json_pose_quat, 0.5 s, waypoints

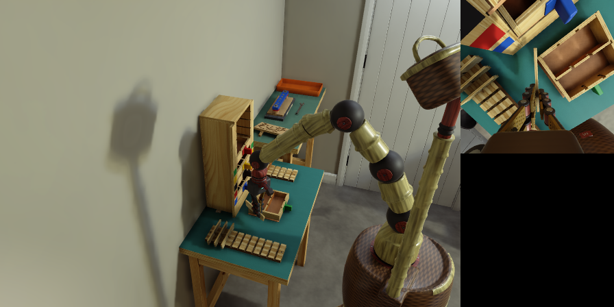R 592 135 78, -1 1 -100, -31 -95 -1, 5. Base. Camera -131 1192 1268, 53 -64 -56, -78 -62 -3
{"arm": {"position": [0.592, 0.135, 0.078], "rotation": [0.004, -0.987, 0.158, 0.005], "gripper": 0.005}, "base": [0.000, 0.000, 0.000]}

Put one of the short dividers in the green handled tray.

{"arm": {"position": [0.587, 0.056, 0.075], "rotation": [0.001, -0.998, -0.056, 0.004], "gripper": 0.000}}
